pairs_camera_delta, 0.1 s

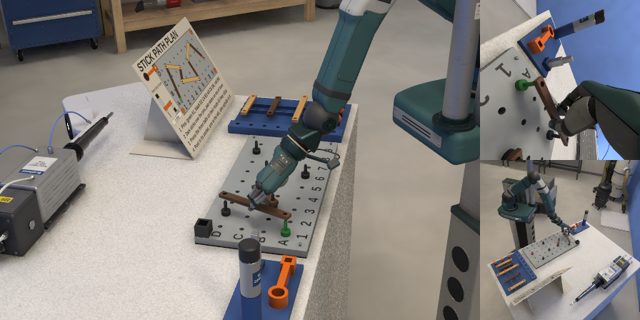R 35 95 1462, -42 62 67, -55 41 -73, 4, tips 15 34 124, 16 62 125, 6 45 63. Base. Camera 1774, -4 -87 -49

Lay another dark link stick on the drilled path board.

position x=+1 y=+4 z=-1 rotation rx=-0.3 ry=-0.1 rz=+0.3 grip=-4 thumb thumb_x=+1 thumb_y=+9 thumb_z=-2 index index_x=+1 index_y=-10 index_z=-3 middle middle_x=+0 middle_y=+0 middle_z=+0 | base forward=+0 left=+0 turn_left=+0.0
